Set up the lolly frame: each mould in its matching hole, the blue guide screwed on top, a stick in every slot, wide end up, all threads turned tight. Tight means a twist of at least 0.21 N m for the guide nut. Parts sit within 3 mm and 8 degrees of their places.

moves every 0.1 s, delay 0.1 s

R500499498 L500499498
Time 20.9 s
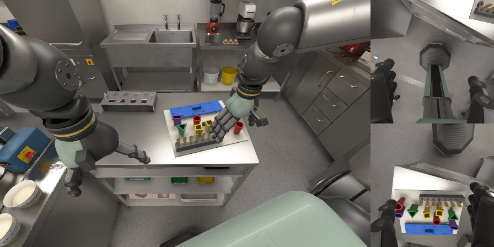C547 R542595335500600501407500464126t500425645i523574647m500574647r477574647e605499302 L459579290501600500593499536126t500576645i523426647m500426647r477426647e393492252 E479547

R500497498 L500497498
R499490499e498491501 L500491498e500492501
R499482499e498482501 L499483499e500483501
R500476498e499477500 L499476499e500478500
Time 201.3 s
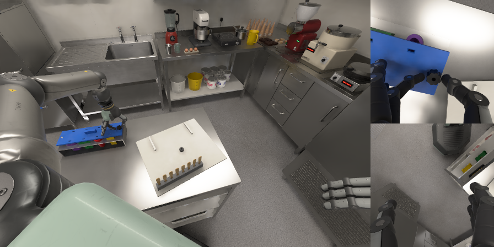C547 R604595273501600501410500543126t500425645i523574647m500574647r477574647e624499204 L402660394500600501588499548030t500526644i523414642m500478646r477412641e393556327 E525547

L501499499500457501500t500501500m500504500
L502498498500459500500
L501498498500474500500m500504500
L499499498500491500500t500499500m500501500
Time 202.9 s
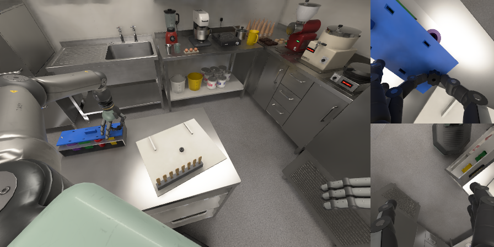C547 R604595273501600501410500543126t500425645i523574647m500574647r477574647e624499204 L402661394500600500567500575020t500523644i523416642m500485645r477415642e394556327 E525547

Lt500482493m500527486r500502501
Lt500481493m500528486
hold
Lr500502501
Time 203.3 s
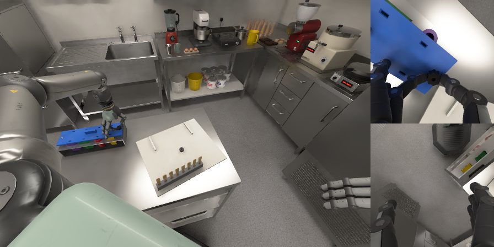C547 R604595273501600501410500543126t500425645i523574647m500574647r477574647e624499204 L402661394500600500568500573020t500522644i523421645m500485645r477417643e394556327 E525547

hold
L500499498501506500500
L500499498500514500500
L500498499500519500500r500502501
L501498499500521500500
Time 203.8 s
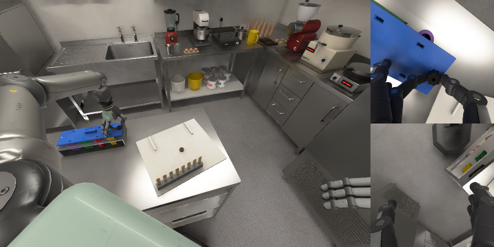C547 R604595273501600501410500543126t500425645i523574647m500574647r477574647e624499204 L402661394500600500579500561020t500522644i523421645m500485645r477418644e394556328 E525547

L501498498500516500500
hold
hold
hold
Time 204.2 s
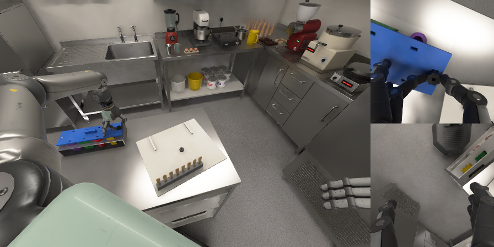C547 R604595273501600501410500543126t500425645i523574647m500574647r477574647e624499204 L402661394500600500586500550020t500522644i523421645m500485646r477419644e394556327 E525547

hold
hold
L501498497
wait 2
Lt500487496m500521491
Lt500496499m500506498
Lt500501500m500499500
hold
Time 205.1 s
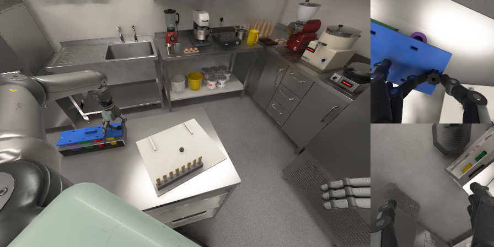C547 R604595273501600501410500543126t500425645i523574647m500574647r477574647e624499203 L402661394500600500586500550022t500523644i523421645m500484646r477419644e394556327 E525547

Lt500501500
Lm500500499
Lt500502500m500498500
hold
Lt500502499
hold
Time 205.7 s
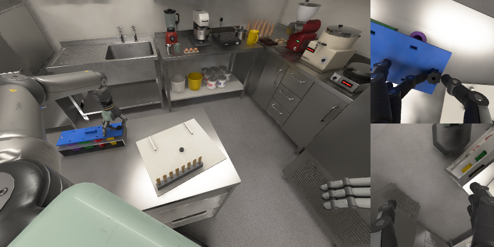C547 R604595273501600501410500543126t500425645i523574647m500574647r477574647e624499204 L402661394500600500587500549028t500526644i523421645m500481646r477419644e394556327 E525547

L501496499t500501500i500489494m500496500r500490494
L502488498t500500501i500486492r500487492
L506482497500496500500t500501501i500486492m500494500r500486492
L520481493500486500500t500502501i500488491m500495501r500487491
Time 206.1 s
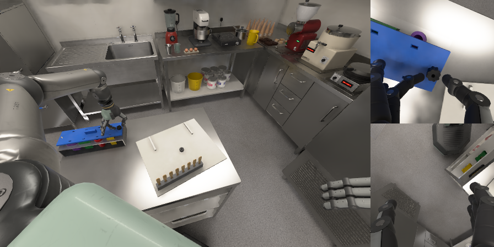C547 R604595273501600501410500543126t500425645i523574647m500574647r477574647e624499203 L403658394500600500586500550031t500527644i523411640m500478646r477410639e393555327 E525547

L536484489500477500500i500490492r500490492
L547490486500469500500i500495496r500493494
L552496484500464500500m500499500
L555499484500462500500i500496497r500496496
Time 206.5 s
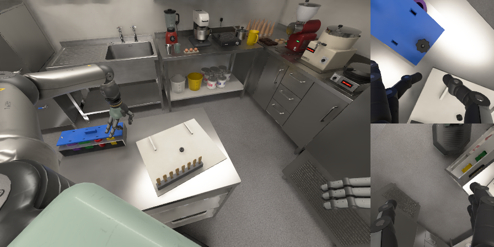C547 R604595273501600501410500543126t500425645i523574647m500574647r477574647e624499204 L419652390500600500561500579037t500528645i523403634m500474647r477401632e392554326 E525547

L556499484500462500500i500496496r500496496e515499513
L555499484500463500500i500496496r500497497
L555498484499462499500
L554499483499462499500i500498498r500498498
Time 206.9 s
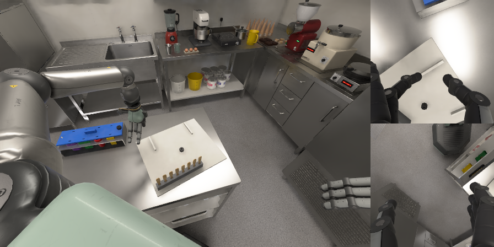C547 R604595273501600501410500543126t500425645i523574647m500574647r477574647e624499204 L443652383501600500509500600037t500529645i523402633m500473647r477401632e397554330 E525547

L554499484500462500500
L554500484499462500500
L554501484499462500500r500497498e535502519
L554505484499462500500i500497498r500495496e537501517
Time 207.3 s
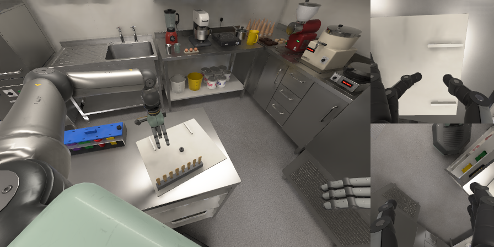C547 R604595273501600501410500543126t500425645i523574647m500574647r477574647e624499203 L470652375502600499447502585037t500529645i523403634m500473647r477402633e411556339 E525547

L551508485500464500500r500496496e538506515
L544515487500469500500i500496497r500497497e535512511
L536521489500475499500i500496496r500498498e531517508
L524526492500482499500r500497498e522518504
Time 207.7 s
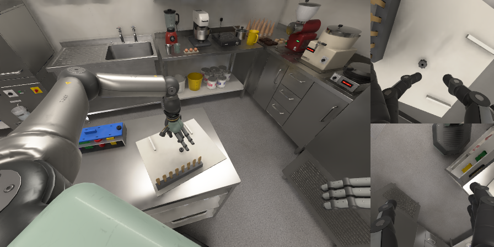C547 R604596273500600501410500543126t500425645i523574647m500574647r477574647e624499204 L490660370502600499414502552037t500529645i523400631m500473647r477401632e426561344 E525547

L514526495500489499500i500497497
L505521497r500497497
L501513498
L500505499500500500500r500499499
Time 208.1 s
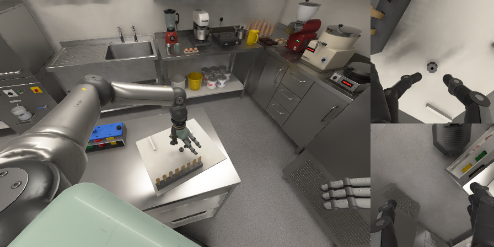C547 R604595273500600501410500543126t500425645i523574647m500574647r477574647e624499203 L494668369502600499410503543037t500529645i523400632m500473647r477398630e430566344 E525547

L499501499
hold
hold
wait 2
L499500500
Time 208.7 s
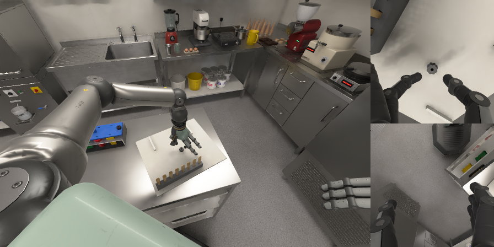C547 R604595273500600501410500543126t500425645i523574647m500574647r477574647e624499203 L494669369502600499410503543037t500529645i523400631m500473647r477397629e430567344 E525547

L498500500
hold
hold
L500501499t500499500m500501500
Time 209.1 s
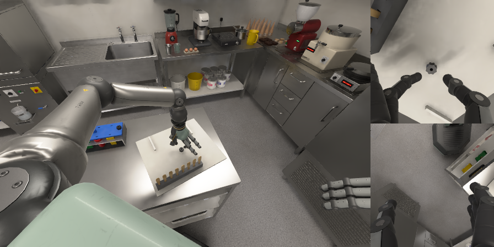C547 R604595273500600501410500543126t500425645i523574647m500574647r477574647e624499203 L494669369502600499410503543037t500529645i523400631m500473647r477397629e430567344 E525547

L501507500500500499500
L502514500t500498500i500498498m500502500
L502519500t500495500m500505500
L501521500t500496499m500505499r500501501
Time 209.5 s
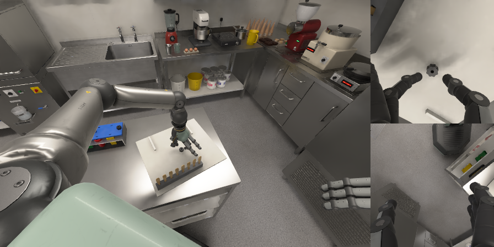C547 R604595273501600501410500543126t500425645i523574647m500574647r477574647e624499204 L495674369503600499410503543035t500527645i523400631m500475647r477397629e431569344 E525547

L500517500t500499500m500501500r500500501
L500510499t500499500m500501500
L499504499t500495499i500498498m500507498r500502502
Lt500499500i500497497m500501500r500501500
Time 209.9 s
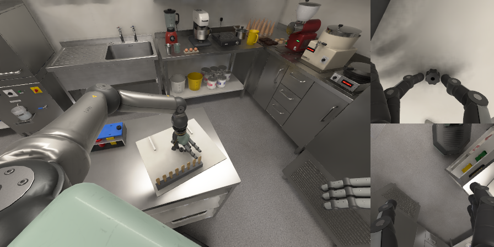C547 R604595273500600501410500543126t500425645i523574647m500574647r477574647e624499203 L495680370503600499410503543029t500525645i523401632m500478646r477398629e434573343 E525547

Lt500498499m500503499
Lt500495499i500499499m500508498r500501500
Lt500491497i500502502m500515495r500503502
Lt500490497i500505504r500505504
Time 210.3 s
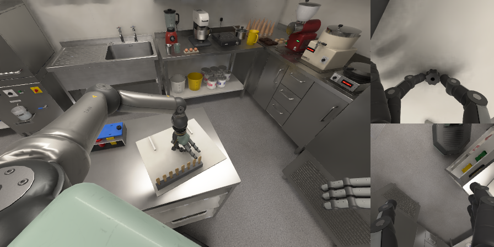C547 R604595273500600501410500543126t500425645i523574647m500574647r477574647e624499203 L495681370503600499410503543024t500523644i523402633m500481646r477403634e434573344 E525547

Lt500489497i500506504m500514495r500505503
Li500506504r500503502
Li500506504r500502501
Lt500493498i500507504m500509497
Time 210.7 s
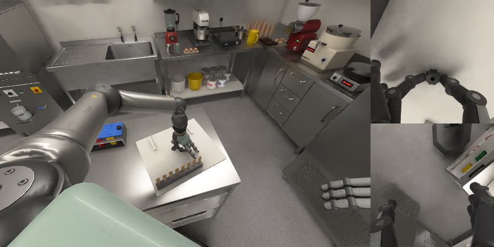C547 R604595273500600501410500543126t500425645i523574647m500574647r477574647e624499203 L495681370503600499410503543023t500522644i523409638m500482646r477412641e434573343 E525547

Lt500496499m500505499
Lr500495497
L499492499i500503501r500494496
L499482499r500494496
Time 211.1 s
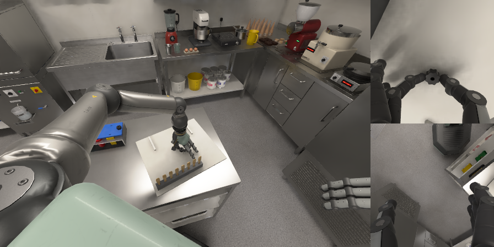C547 R604595273500600501410500543126t500425645i523574647m500574647r477574647e624499203 L495680370503600499410503543024t500522644i523415642m500480646r477414642e434573343 E525547

L497469500500498500500
L492459500500496500500e488478502
L485455501500492500500m500508498r500496497
L478457502500488501500t500495499i500501501m500509497r500498498
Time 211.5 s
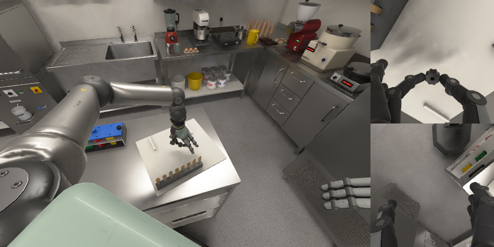C547 R604595273500600501410500543126t500425645i523574647m500574647r477574647e624499203 L493665370503600499408503539024t500522644i523417642m500480646r477411640e429566344 E525547

L468463504499482501500t500494498i500503502m500511496r500499499e475475495
Re500500503 L456467506499476501500t500492498i500504502m500512496e469467491
L447475507499470501500t500491497i500504502m500513495e464470487
L441484507500466501500t500494498i500503501m500508497r500497498e461483482
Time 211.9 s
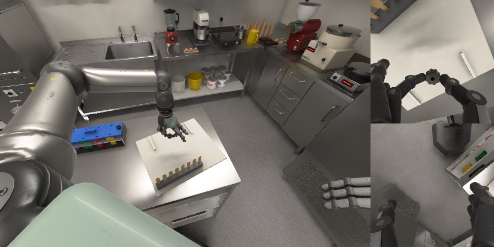C547 R604595273500600501410500543126t500425645i523574647m500574647r477574647e624499203 L477650372503600500400503509023t500522645i523420644m500481646r477414642e416554341 E525547

L437493507500464501500t500496499i500501500m500507498r500496497e460495479
L437497509500464501500t500495498m500508497
L438500509500464501500t500494498m500510497
L438500509500464501500t500492498m500512496r500496498
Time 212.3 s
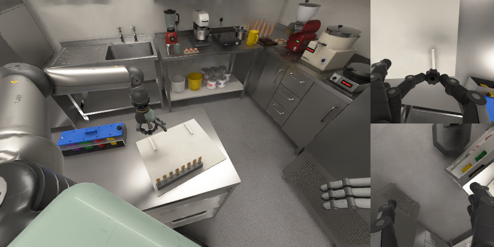C547 R604596273501600501410500543126t500425645i523574647m500574647r477574647e624499204 L447648377502600501414502449023t500522644i523421644m500481646r477415643e395552329 E525547

L438499508500464501500t500491497i500501501m500513495
L438499508500464501500t500490497m500515495
L437500508501464501500
L437499509501464500500r500501500
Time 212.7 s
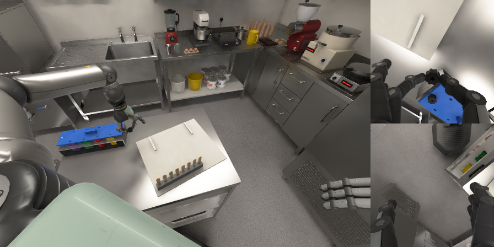C547 R604596273500600501410500543126t500425645i523574647m500574647r477574647e624499204 L422648381501600501447501415022t500522644i523422645m500481646r477412640e387553322 E525547

L438499508501464500500
L438499508501464501500
L441499509501465501500r500504502
L445499508501467501500r500505503
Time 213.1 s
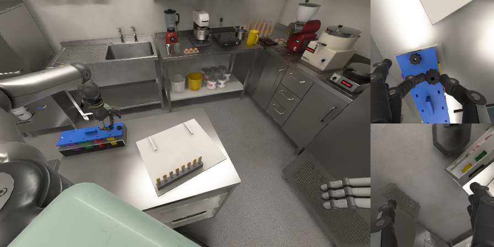C547 R604596273501600501410500543126t500425645i523574647m500574647r477574647e625499204 L391648386500600502507502400022t500522644i523422645m500482646r477414641e381554315 E525547

L453499506501472500500
L461499505501477500500r500504502
L472501503501484501500
L482501501501490501500t500493498m500510497
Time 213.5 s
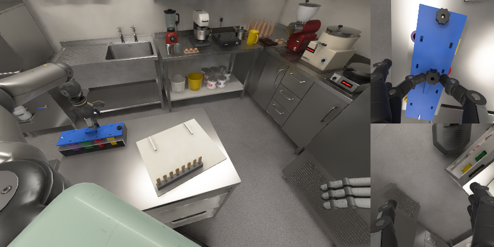C547 R604596273501600501410500543126t500425645i523574647m500574647r477574647e625499204 L375649388500600503539502408022t500522644i523422645m500482646r477419644e382555316 E525547

L491501500500494501500t500496499i500499499m500506498r500501500
Li500497498r500499499
Li500495498r500498499
Li500495498r500497498
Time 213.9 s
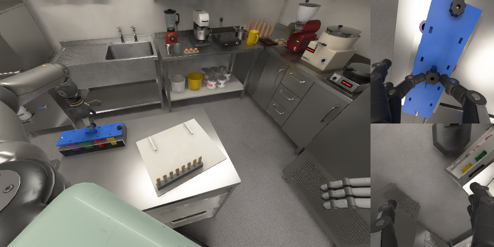C547 R604596273501600501410500543126t500425645i523574647m500574647r477574647e625499204 L371650389499600503546503411023t500522645i523421644m500481646r477420644e383556317 E525547

L500498498
hold
hold
L502498498
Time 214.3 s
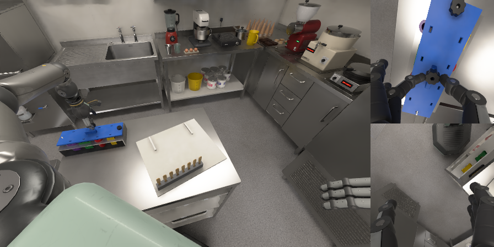C547 R604596273501600501410500543126t500425645i523574647m500574647r477574647e625499204 L371649389499600503546503411024t500522645i523417643m500481646r477417642e383556317 E525547

hold
hold
hold
Li500499499r500499500 B497503500
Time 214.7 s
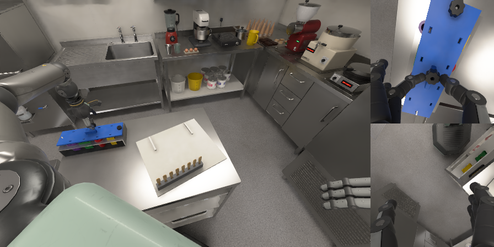C547 R604596273501600501410500543126t500425645i523574647m500574647r477574647e625499204 L371649388499600503546503411024t500522645i523417643m500481646r477417642e383556317 E525547

B490511500
B480522500
B472532500
B466539500
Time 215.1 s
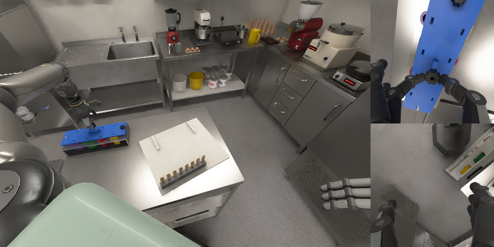C548 R603596272500600500410500543126t500425645i523574647m500574647r477574647e624499203 L370648388498600502546503411024t500522645i523416642m500481646r477416642e382555316 E525547

B462544500
B462544500
B465540500
B470533500
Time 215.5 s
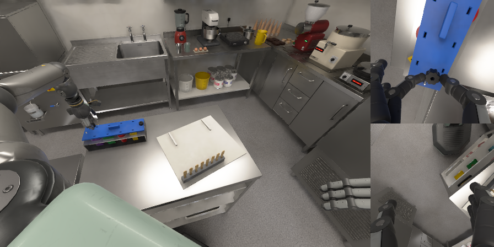C547 R604595273501600501410501543126t500425645i523574647m500574647r477574647e627499204 L372650389499600503546503411024t500522645i523416642m500481646r477416642e385556318 E525547

B477525500
B487515500
hold
hold
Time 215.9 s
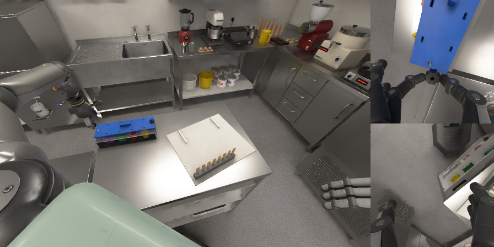C547 R605595273501600501410500543126t500425645i523574647m500574647r477574647e627500205 L373649389499600503546503411024t500522645i523416642m500481646r477416642e385556318 E525547

hold
hold
hold
hold
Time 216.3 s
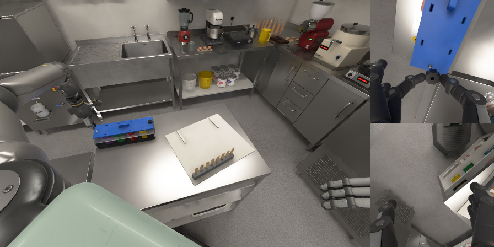C547 R604596273500600500410500543126t500425645i523574647m500574647r477574647e623499204 L371649388499600502546503411024t500522645i523416642m500481646r477416642e382556317 E525547

hold
hold
hold
L503508503
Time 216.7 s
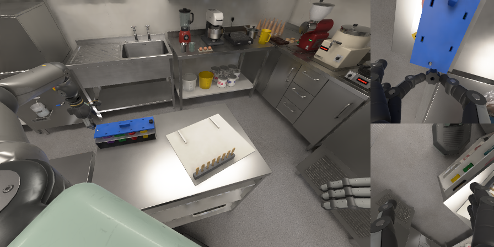C547 R604596273501600501410500543126t500425645i523574647m500574647r477574647e625499204 L371649389499600503546503411024t500522645i523416642m500481646r477416642e384556317 E525547

L502517505
L500518503
R499499498 L499513500501500500500
L500506499
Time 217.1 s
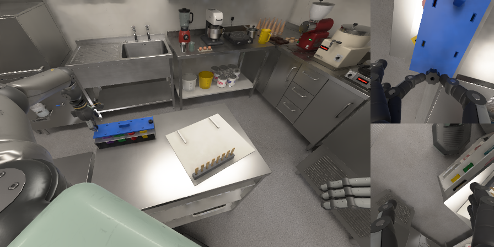C547 R604596273501600501410500543126t500425645i523574647m500574647r477574647e624499204 L371656390499600502546503411024t500522645i523416642m500481646r477416642e386558320 E525547

hold
hold
hold
hold
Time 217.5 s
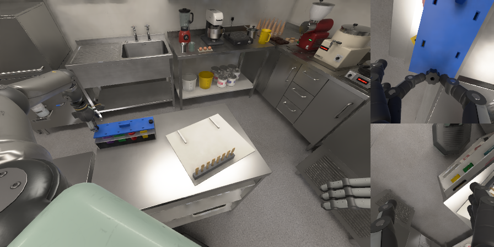C547 R604596273501600501410500543126t500425645i523574647m500574647r477574647e625499204 L372657390499600503546503411024t500522645i523416642m500481646r477416642e386559320 E525547

hold
L499500498
L499502498
L499503498
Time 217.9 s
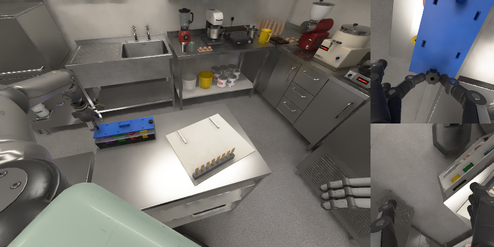C547 R604596273501600501410500543126t500425645i523574647m500574647r477574647e625499204 L371658390499600503546503411024t500522645i523416642m500481646r477416642e386559320 E525547

L500503498
L501503498
L501503498
hold
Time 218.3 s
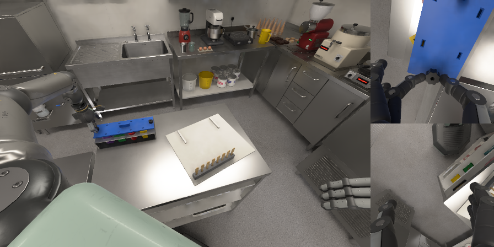C547 R604596273501600501410500543126t500425645i523574647m500574647r477574647e625499204 L371660390499600503546503411024t500522645i523416642m500481646r477416642e387560321 E525547

L501499499m500508498
Lm500507498
hold
L501499499500502500500m500508498
L501499499500514500500t500495499i500501501r500501501
